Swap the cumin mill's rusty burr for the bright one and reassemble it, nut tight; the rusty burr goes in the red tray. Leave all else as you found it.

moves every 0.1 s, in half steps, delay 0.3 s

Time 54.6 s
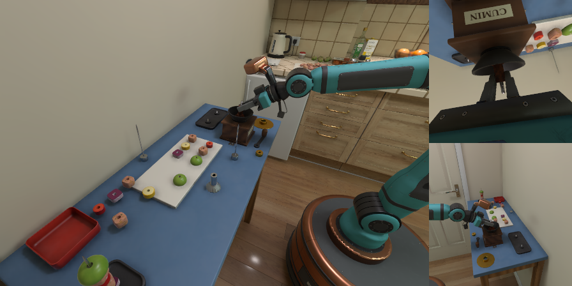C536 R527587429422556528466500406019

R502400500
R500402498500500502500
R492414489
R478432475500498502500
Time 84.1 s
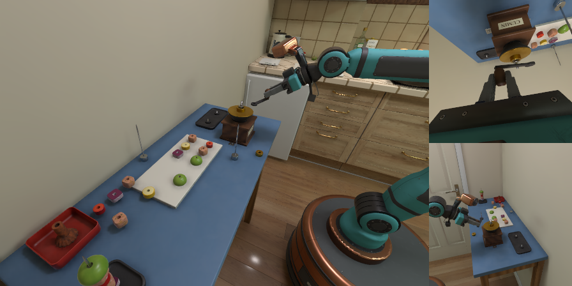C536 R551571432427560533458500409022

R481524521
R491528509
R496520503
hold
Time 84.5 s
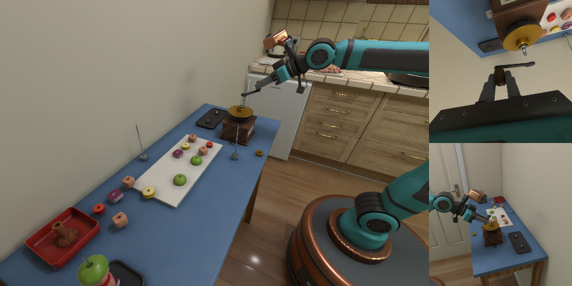C536 R544568440429560537454499411022

hold
hold
R502504500
R502510500
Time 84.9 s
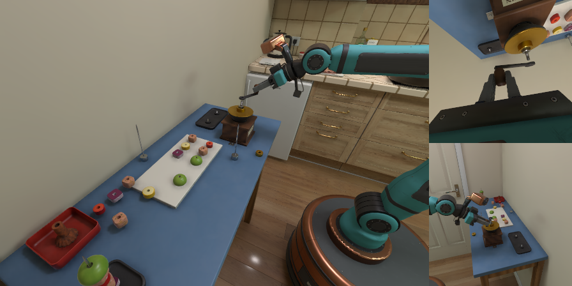C536 R543572441429560537454500411022

R502516500
R502518498
hold
hold
hold
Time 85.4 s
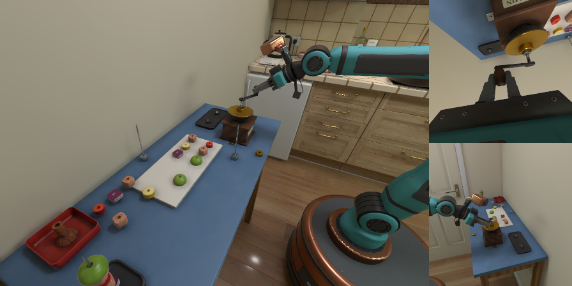C536 R543573441429560537454500411022

hold
R502508500
R502516500
R504522499495500507500
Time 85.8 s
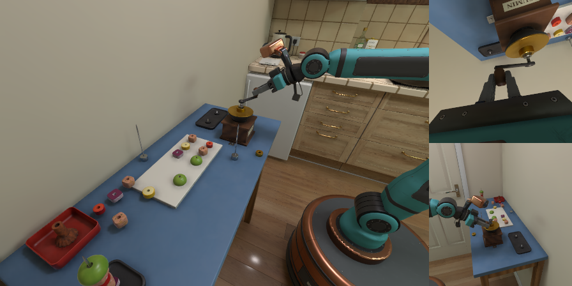C536 R543575441429560537454500411022

R504522499488500514500
R504522501485500521500
R504522501483500523500
R502522500483500523500
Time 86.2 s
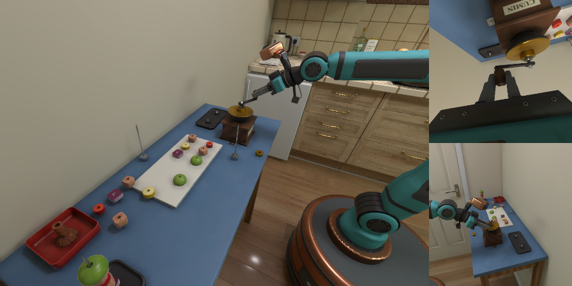C536 R543578441428559536454498411022

R502520500483500521500
R502514500488502516500
hold
hold
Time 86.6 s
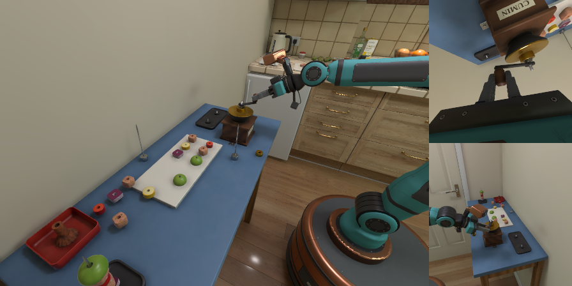C536 R543581441422554531455485412022

hold
hold
R502498500500500498518
hold
hold
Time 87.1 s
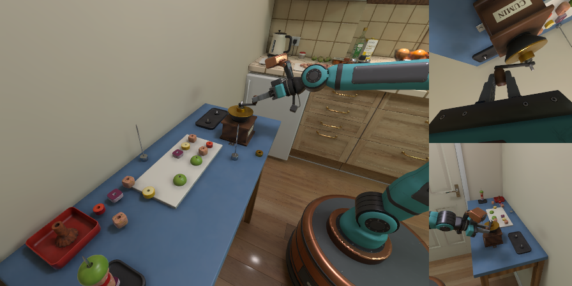C536 R544583441418549529456477413022

hold
R502494498502498500500
R502474498507494493500
R503450495516486483500
R504416489529470467500
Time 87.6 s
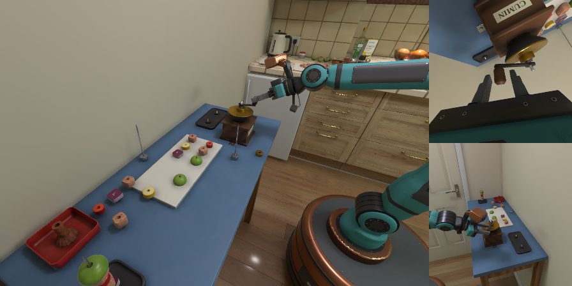C536 R544583441418550529455477413040

R505398479539456453503
R505400467543450449500
R505422455541448449500
R505460439539446452500
